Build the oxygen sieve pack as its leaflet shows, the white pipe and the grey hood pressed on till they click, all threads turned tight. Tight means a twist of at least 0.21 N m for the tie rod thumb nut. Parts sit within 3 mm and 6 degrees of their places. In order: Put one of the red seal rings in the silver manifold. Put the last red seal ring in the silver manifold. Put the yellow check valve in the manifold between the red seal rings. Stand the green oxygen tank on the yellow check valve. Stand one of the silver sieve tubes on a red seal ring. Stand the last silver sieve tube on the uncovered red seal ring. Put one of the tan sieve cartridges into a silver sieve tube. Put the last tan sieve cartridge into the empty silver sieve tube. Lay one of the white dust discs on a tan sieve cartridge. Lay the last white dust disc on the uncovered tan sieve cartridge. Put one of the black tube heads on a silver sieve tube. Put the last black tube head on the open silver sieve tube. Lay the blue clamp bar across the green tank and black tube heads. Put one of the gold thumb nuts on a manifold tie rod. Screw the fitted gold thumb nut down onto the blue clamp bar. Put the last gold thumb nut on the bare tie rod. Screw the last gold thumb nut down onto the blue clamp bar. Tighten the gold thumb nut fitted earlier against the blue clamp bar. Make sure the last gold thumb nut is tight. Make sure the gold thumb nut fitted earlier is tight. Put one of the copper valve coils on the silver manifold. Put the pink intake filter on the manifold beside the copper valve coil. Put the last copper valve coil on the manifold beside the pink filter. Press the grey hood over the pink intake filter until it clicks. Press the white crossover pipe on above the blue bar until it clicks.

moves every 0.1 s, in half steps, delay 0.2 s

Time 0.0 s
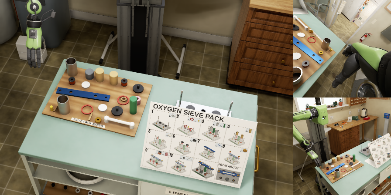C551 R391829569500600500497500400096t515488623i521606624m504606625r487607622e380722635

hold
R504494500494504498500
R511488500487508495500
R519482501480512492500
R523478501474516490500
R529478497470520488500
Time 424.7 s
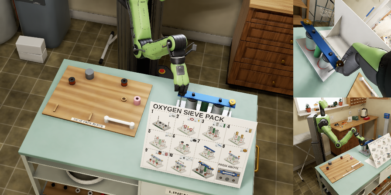C551 R550839531500600500518500402011t522529624i515565625m507544566r490540558e508839597

hold
Rt501541479
hold
Rt500541479
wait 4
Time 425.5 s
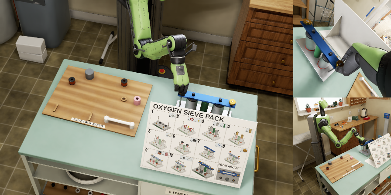C551 R550839531500600500518500402011t522529624i515565625m507544566r490540558e508839597

Rt504540479
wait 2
Rt501540480
Rt499540480
Rt498540480
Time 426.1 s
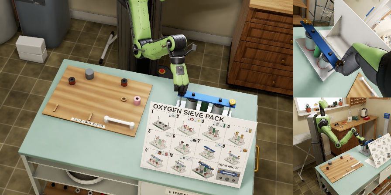C551 R549839531500600500518500402010t525529623i515565625m507544566r490540558e508839597

hold
hold
hold
Rt502540480
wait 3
Rt500540480
Rt499540480
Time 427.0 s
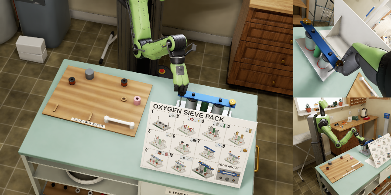C551 R549839531500600500518500402010t526529623i515565625m507544566r490540558e508839597

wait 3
Rt501522492i504478492
Rt501500500i500499500
Rt500499500i500502500
Rt499498500i499503500
R498500499t500498500i500504500
Rt497493500i500507500m500500502r500500502
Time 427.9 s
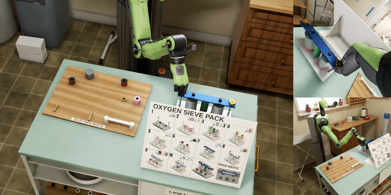C551 R549839531500600499517499402015t526526624i515567625m507544566r490540558e508839597

Rt492493500i500505500m500500505r500500505
Rt491495500m499500506r500500505
Rt493499500m499500505r500500504
Rm500500503r500500503
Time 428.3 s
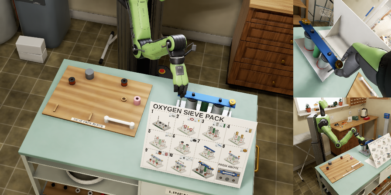C551 R549839531500600499517499401025t519519624i515573625m507544570r490540563e508839597

Rt498501500i500501500m500500502
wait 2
R507500503500498500500
R511500504500496500500
R509500504500496500500
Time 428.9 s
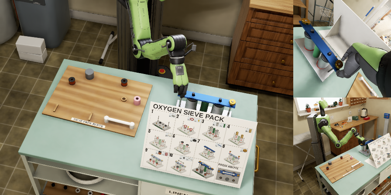C551 R549839531500600500517500402025t515519624i515574625m506544574r490540566e508839597

hold
R502500501
hold
Rt500504500i500497500
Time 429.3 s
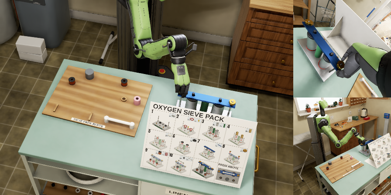C551 R551839532500600500520500402025t515519624i515574625m506544574r490540566e509839597

Rt499511500i500489500
Rt499511500
Rt500504500i500495500
Rt502510497i502490497m500500499r500500499
Rt503527490i504474490m500500497r500500497
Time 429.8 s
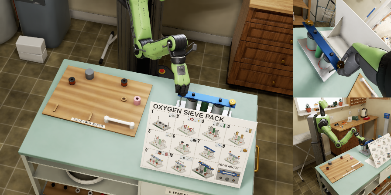C551 R551839532500600500520500402014t515527624i515567625m506544574r490540565e509839597

Rt505541480i507461479
Rm500500497r500500497
Rt506541479i508460478m500500497r500500497
Ri508460479m500500497
Rm500500497r500500497
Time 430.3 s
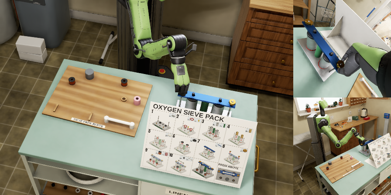C551 R550840532500600500519500402011t515529624i516566625m506544570r490540561e509839597

hold
Rm500500497r500501497
Rt509540480
Rt510540480
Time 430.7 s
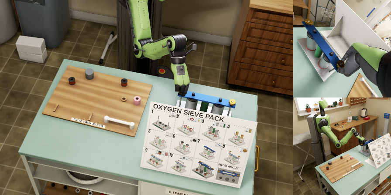C551 R550840532500600500519500402010t514530623i515566625m506544566r490541558e509840597

Rt511540480
hold
hold
hold
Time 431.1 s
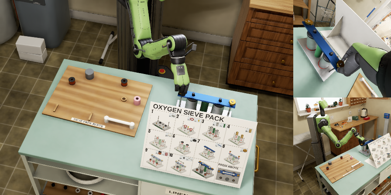C551 R550840532500600500520500402011t517529624i515566625m506544565r490541557e509839597

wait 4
R499498497500502500500
R494498498500504500500
R494498498
hold
hold
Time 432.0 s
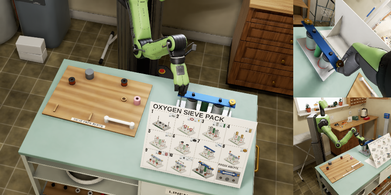C551 R549839532500600500519500402010t519529624i515565624m506544565r490541557e508839597

Rt508540480
hold
Rt508540480
hold
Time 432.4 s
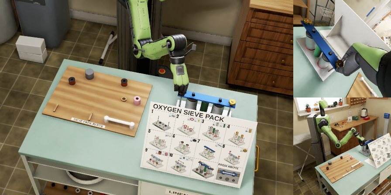C551 R549839532500600500519500402010t520529624i515565624m506544565r490541557e508839597

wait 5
Rt507540480
Rt508540480
Rt509540480
hold
hold
Rt509540480
hold
hold
hold
Rt504522493i504478493
Rt499500500i500499500
Rt500499500i500502500
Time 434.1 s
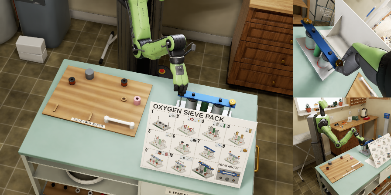C551 R549839532500600500519500402011t522529624i515565625m506544565r490541557e508839597

Rt501499499i499503499
Rt502498499i500503499
Rt500492499i500507500m500500502r500499502
Rt496492500m500500506r500499505
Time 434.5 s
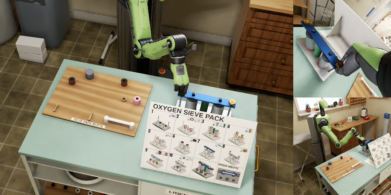C551 R550839531500600500518500402016t522525624i515568624m506544565r490541557e508839597

Rt494495501i500503501m500500506r500499506
R500500500t495499501m500500506r500500506
Rt497501500m500500504
hold
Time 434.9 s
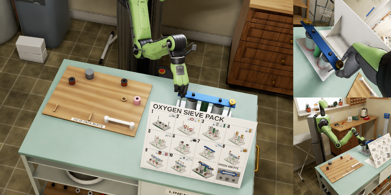C551 R549839531500600500518500402026t517518625i515574625m506543571r490540563e508839597

Rt499501500r500500501
Rm500500501r500500501
R502486501
R507464499
R531456493500490500500
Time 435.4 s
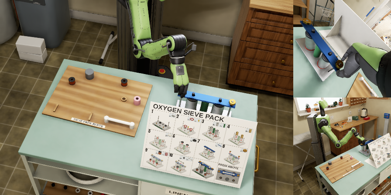C551 R549839531500600500518500402024t515520624i515574625m506543574r490540566e508839597

R567472484500476500500
R593486477500468500500
R603488474500468500500
R605488475500470500500
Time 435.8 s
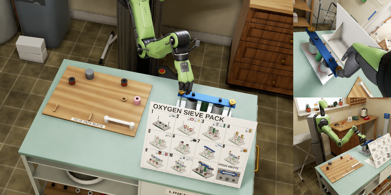C551 R559832529500600500529500404024t515520624i515574625m506543574r490540566e519833593

R607488476498470499500
R605490475498472499500
R602494476498476499500
R598498477499480497500
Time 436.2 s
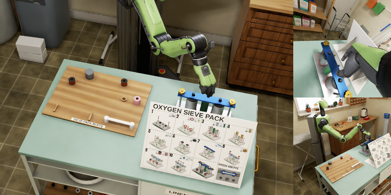C551 R580830524500600500549500413024t515520624i515574625m506543574r490540566e534822591

R588506479499484497500
R571514483498488499500
R550524488498492499500
R531524493498496499500
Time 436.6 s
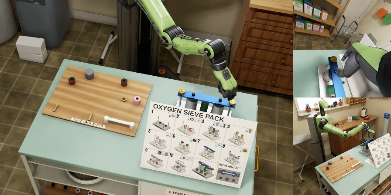C551 R600830519500600500561500421024t515520624i515574625m506543574r490540566e543810590

hold
R503504499
hold
R500502500500500500500
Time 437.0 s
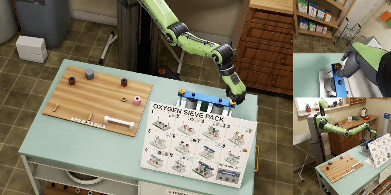C551 R605834518500600500563500423024t515520624i515574625m506543574r490540566e545808589

hold
R500506500
R498514499
R498522499
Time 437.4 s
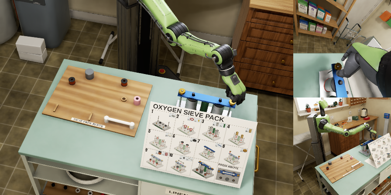C551 R605834518500600500563500423024t515520624i515574625m506543574r490540566e545808590

R498526499
R500520500
hold
hold
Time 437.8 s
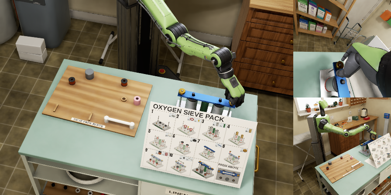C551 R605839518500600500563500423024t515520624i515574625m506543574r490540566e544810590

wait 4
Rt500509500i500492500
Rt500512500i500489500
Rt500508500
Rt501512497i502489497m500500499r500500499
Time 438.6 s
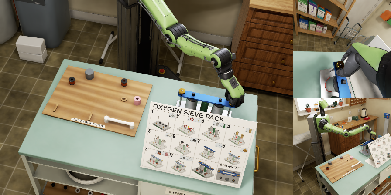C551 R605839518500600500563500423015t515526625i515568625m506543574r490540566e544810590

R502502501t503528489i505473489m500500497r500500497
Rt505542479i508461479
Rt505542479i507461479m500500497r500500497
Rt506543478i508459478m500500497r500500497
Rt505543478m500500497
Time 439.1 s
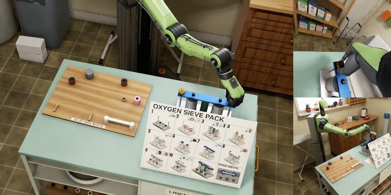C551 R605839518500600500563500423011t515529624i515565625m507543571r490540563e544810590

Rm500500497r500500497
Rt505541479i508460479m500500497
R500500500t509541479
Rt510541479
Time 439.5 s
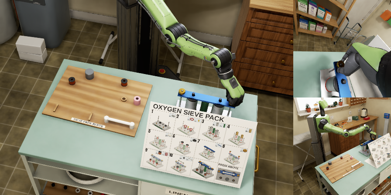C551 R605839518500600500563500423011t515529624i515566625m507544568r490540560e544811590

hold
hold
hold
hold
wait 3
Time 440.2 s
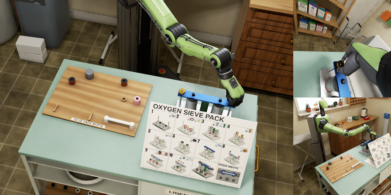C551 R605839518500600500564500423011t517529624i515566625m507543566r490540559e544811590

hold
R497500497500502500500
R493500495500504500500
R493498495
hold
R495500496
hold
Rt507541479
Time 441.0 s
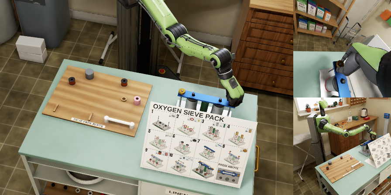C551 R604839517500600500563500422011t519529624i516566625m507543566r490540559e544811590

Rt508541479
hold
hold
Rt506540479
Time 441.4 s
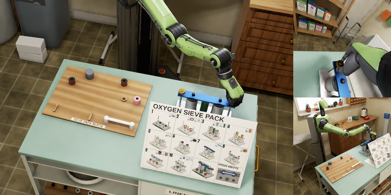C551 R604839517500600500563500422011t521529624i516566625m507543566r490540559e544811590

hold
Rt504540480
hold
hold
hold
Rt505540480
hold
Rt506540480
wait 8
R495498496
hold
hold
Rt506540480
Rt507540480
hold
Rt507540480
hold
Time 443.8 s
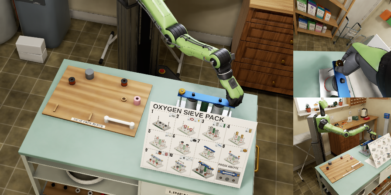C551 R604839517500600499563500422010t524529624i516565625m507543566r490540559e544811590

hold
hold
hold
hold
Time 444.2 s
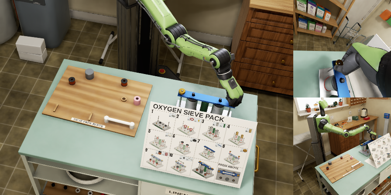C551 R604839517500600499563500422009t529530624i516565625m507543566r490540559e544811590

Rt500521493i504479493
Rt499500500i500499500
Rt500499500i500502500
Rt500498500i499503500
Rt501498499i500503499
Rt497491500i500507500m500500502r500500502
Rt491492500i500505500m500500505r500500504
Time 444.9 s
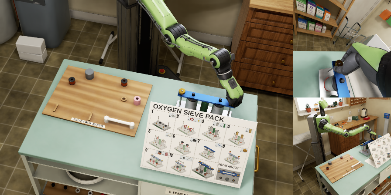C551 R604839517500600499562500422015t529526624i515568625m507543566r490540559e543811590

Rt489495501m500500506r500500505
Rt491499500m500500505r500500504
Rt495500500r500500503
Rt497500500m500500502
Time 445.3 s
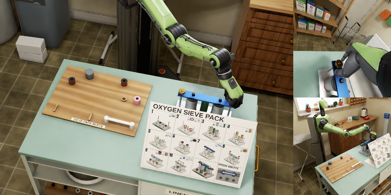C551 R604839517500600500562500422024t519519624i515573625m507543572r490540564e543811590

Rt498500500
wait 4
R501500503
hold
hold
hold
